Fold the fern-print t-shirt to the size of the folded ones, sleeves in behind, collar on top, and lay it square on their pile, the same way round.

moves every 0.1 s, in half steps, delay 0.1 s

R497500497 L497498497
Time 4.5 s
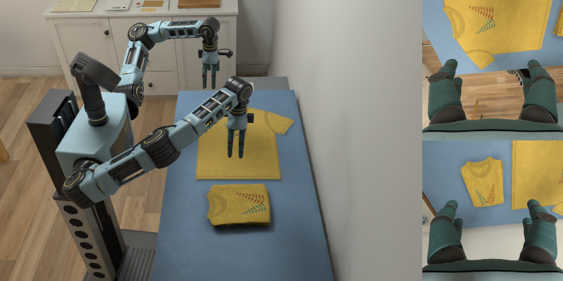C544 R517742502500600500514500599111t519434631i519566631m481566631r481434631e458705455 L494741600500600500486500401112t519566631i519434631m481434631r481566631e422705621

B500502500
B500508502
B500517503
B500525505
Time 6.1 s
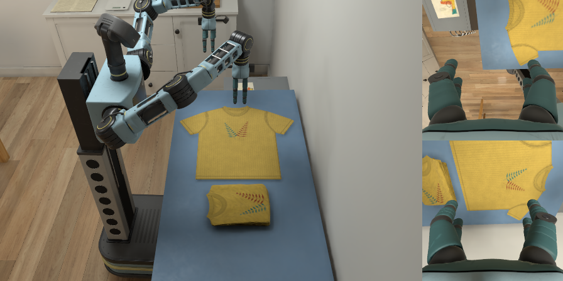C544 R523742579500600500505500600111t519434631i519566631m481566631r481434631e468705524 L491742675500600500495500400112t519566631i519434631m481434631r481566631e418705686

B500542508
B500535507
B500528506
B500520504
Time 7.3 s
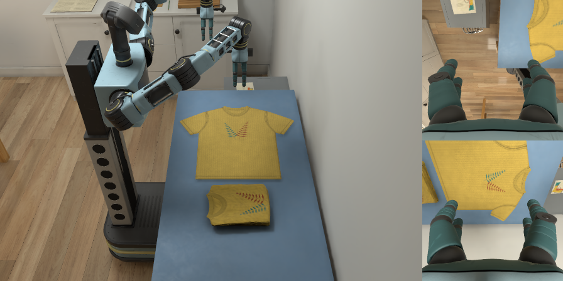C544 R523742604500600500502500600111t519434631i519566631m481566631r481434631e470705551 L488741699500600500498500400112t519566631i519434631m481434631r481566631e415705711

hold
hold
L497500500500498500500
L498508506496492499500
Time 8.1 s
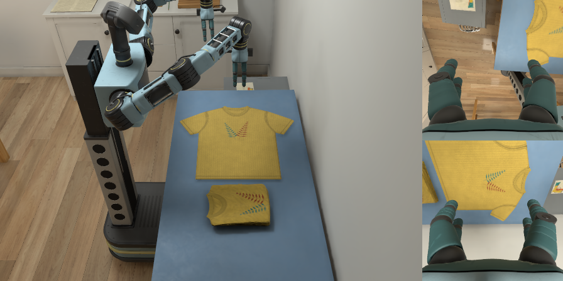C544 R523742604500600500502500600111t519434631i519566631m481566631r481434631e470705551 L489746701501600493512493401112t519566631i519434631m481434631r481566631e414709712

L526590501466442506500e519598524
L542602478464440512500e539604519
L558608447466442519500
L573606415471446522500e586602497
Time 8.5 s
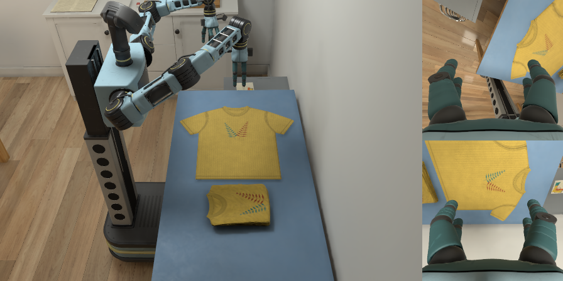C544 R523742604500600500502500600111t519434631i519566631m481566631r481434631e470705551 L494762701503596473546474415112t519566631i519434631m481434631r481566631e417724716

L585594386480454527500e605590481
L591574363491460526500e621552468
L592552353505466525500e628520456
L585532355519470521500e626492446
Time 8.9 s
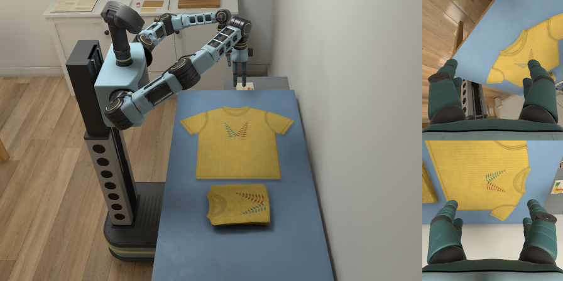C544 R523742604500600500502500600111t519434631i519566631m481566631r481434631e470705550 L509778681497592462571475434112t519566631i519434631m481434631r481566631e433740714

L576514368530472514500e618468440
L565498388536474507500e605454437
L556486414540474499500e586444434
L549480439541476495500e569442440
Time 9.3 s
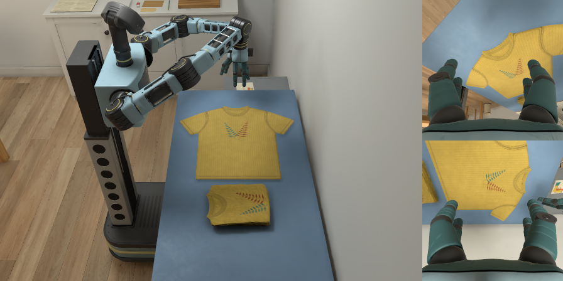C544 R523742603500600500502500600111t519434631i519566631m481566631r481434631e470705551 L522781659493597477583493444112t519566631i519434631m481434631r481566631e454736704

L539478460536478491500e551442449
L529478475529482490500e533452460
L519482487519488493500e520466473
hold
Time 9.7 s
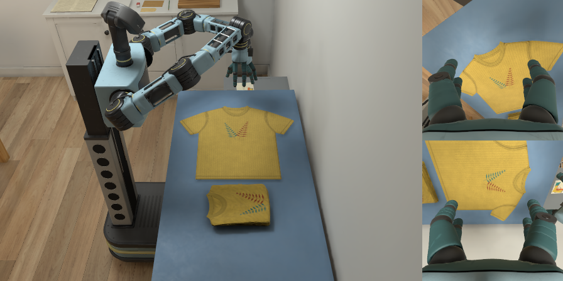C544 R523742604500600500502500600111t519434631i519566631m481566631r481434631e470705551 L529778653498600497589500454112t519566631i519434631m481434631r481566631e464727695

L503494497505498497500
hold
hold
hold
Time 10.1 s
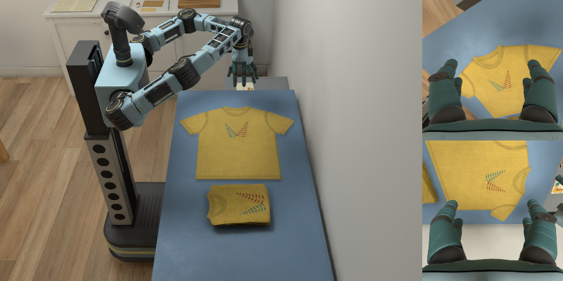C544 R523742604500600500502500600111t519434631i519566631m481566631r481434631e470705551 L530777653500600500590500456112t519566631i519434631m481434631r481566631e465724693

hold
hold
L495498496
hold
L495496496
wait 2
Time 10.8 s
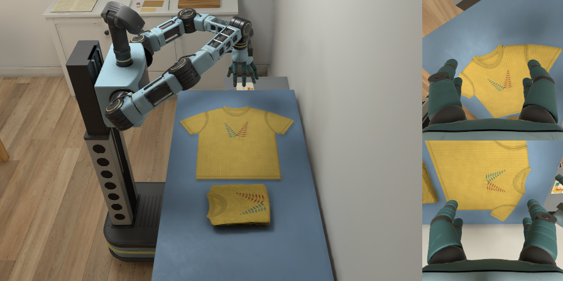C544 R523742604500600500502500600111t519434631i519566631m481566631r481434631e470705551 L530777652500600500590500456112t519566631i519434631m481434631r481566631e465724693

hold
R499510486500494500500t500501501i500498501m500498501r500502501 L500504497500498500500t500498501i500502501m500502501r500498501
R502522476500486500500t500506502i500492503m500492503r500508503 L502510494500496500500t500494502i500509503m500509503r500491503
R507532464500478500500t500503501i500495502m500495502r500505502 L505516491500494500500t500497501i500505502m500505502r500495502
R509538458500474500500t500510503i500485504m500485504r500515504 L507520488500492500500t500491503i500515504m500515504r500485504
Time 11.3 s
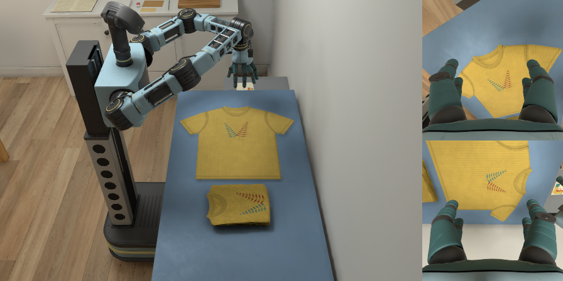C544 R523743602500600500499500600111t519436632i519564632m481564632r481436632e471705548 L530777652500600500590500457111t519564632i519436632m481436632r481564632e465724693

R510542454500472500500t500501498i500500498m500500498r500500498 L507522488500492500500t500499500i500499500m500499500r500501500
R511546452500470500500t500500498 L509522489500492500500t500493501i500512502m500512502r500488502
R512550448500468500500t500498498i500505497m500505497r500495497 L509524489500492500500t500502497i500495496m500495496r500505496
R514554446500466500500t500503499i500500498m500500498r500500498 L509526489500490500500t500501498
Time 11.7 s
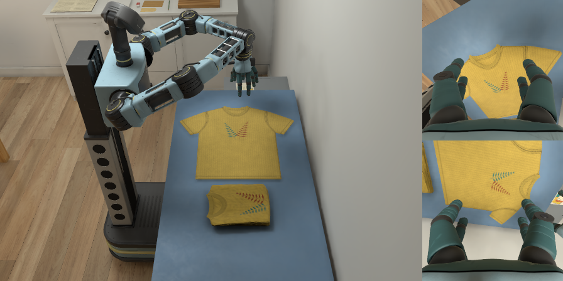C544 R525751595500600500482500598101t519441632i519558633m481558633r481442633e474707539 L532781651500600500592500461098t519558633i519444635m481444635r481556635e467726691

R515556442500464500500i500497499m500497499r500503499 L510528488498490499500t500501498i500495497m500495497r500505497
R514558439500462500500t500504500i500496500m500496500r500504500 L512528486500488497500t500497499i500501498m500501498r500499498
R516560438500460500500t500504500i500495500m500495500r500505500 L512530486501488498500t500496500i500504500m500504500r500496500
R517562436500460500500t500505501i500493501m500493501r500507501 L512530486500488500500t500496500i500504500m500504500r500496500
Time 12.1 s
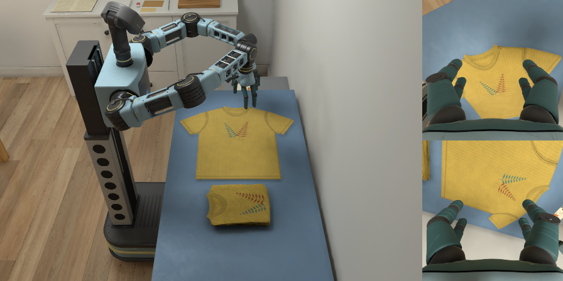C544 R528761586500600500462500592097t519444631i519557631m481557631r481443631e476710530 L534786649500600500594500467099t519557631i519442631m481442631r481558631e469728689

R518564434500460500500t500514501i500478502m500478502r500522502 L512532486500490500500t500495500i500505500m500505500r500495500
R518566432500458500500t500504500i500496500m500496500r500504500 L513532487500488500500
R517566433500458500500t500502499i500499499m500499499r500501499 L513532485500488500500t500496500i500504500m500504500r500496500
R518566432500458500500t500503499i500496499m500496499r500504499 L514532486500488500500t500495500i500505500m500505500r500495500
